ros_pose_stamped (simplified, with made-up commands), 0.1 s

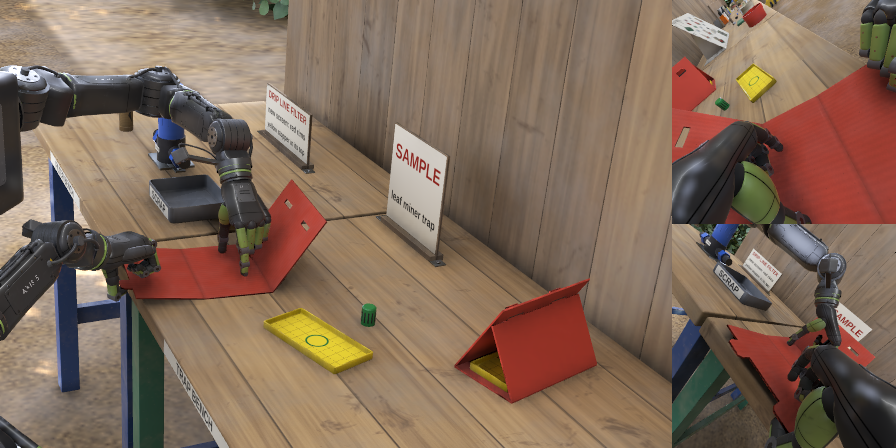R 346 80 11, 15 38 -91, 31 86 41, 30, tips 16 16 107, 16 78 107, 6 44 74, -10 40 66, -22 39 60. L 462 228 16, -6 -6 -100, -71 70 0, 58, tips 15 3 124, 15 -95 125, 6 -44 74, -10 -40 66, -21 -39 59. Base. Camera 1054 -1340 823, -23 89 -40, 96 28 7
right_pose: {position: {x: 0.3455, y: 0.0802, z: 0.0106}, orientation: {x: 0.167, y: 0.964, z: 0.203, w: 0.042}}
right_gripper: {position: 0.0295}
right_thumb: {thumb_x: 0.0159, thumb_y: 0.0161, thumb_z: 0.1071}
right_index: {index_x: 0.0162, index_y: 0.0775, index_z: 0.1072}
right_middle: {middle_x: 0.0062, middle_y: 0.0437, middle_z: 0.0744}
right_ring: {ring_x: -0.0101, ring_y: 0.0403, ring_z: 0.0659}
right_little: {little_x: -0.0216, little_y: 0.0395, little_z: 0.0596}
left_pose: {position: {x: 0.4625, y: 0.2280, z: 0.0157}, orientation: {x: 0.386, y: -0.922, z: 0.018, w: 0.038}}
left_gripper: {position: 0.0578}
left_thumb: {thumb_x: 0.0148, thumb_y: 0.0034, thumb_z: 0.1240}
left_index: {index_x: 0.0148, index_y: -0.0950, index_z: 0.1254}
left_middle: {middle_x: 0.0061, middle_y: -0.0437, middle_z: 0.0743}
left_ring: {ring_x: -0.0095, ring_y: -0.0403, ring_z: 0.0659}
left_little: {little_x: -0.0213, little_y: -0.0391, little_z: 0.0595}
base: {forward: 0.0000, left: 0.0000, turn_left: 0.000}

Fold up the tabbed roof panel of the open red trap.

right_pose: {position: {x: 0.3503, y: 0.0828, z: 0.0328}, orientation: {x: 0.193, y: 0.961, z: 0.192, w: 0.045}}
right_gripper: {position: 0.0292}
right_thumb: {thumb_x: 0.0158, thumb_y: 0.0162, thumb_z: 0.1069}
right_middle: {middle_x: 0.0062, middle_y: 0.0437, middle_z: 0.0739}
right_ring: {ring_x: -0.0102, ring_y: 0.0403, ring_z: 0.0659}
right_little: {little_x: -0.0214, little_y: 0.0395, little_z: 0.0596}
left_pose: {position: {x: 0.4610, y: 0.2289, z: 0.0080}, orientation: {x: 0.385, y: -0.922, z: 0.016, w: 0.041}}
left_gripper: {position: 0.0564}
left_thumb: {thumb_x: 0.0148, thumb_y: 0.0014, thumb_z: 0.1250}
left_index: {index_x: 0.0148, index_y: -0.0955, index_z: 0.1253}
left_middle: {middle_x: 0.0061, middle_y: -0.0437, middle_z: 0.0744}
left_ring: {ring_x: -0.0096, ring_y: -0.0404, ring_z: 0.0660}
left_little: {little_x: -0.0211, little_y: -0.0394, little_z: 0.0597}
base: {forward: 0.0002, left: -0.0002, turn_left: 0.000}
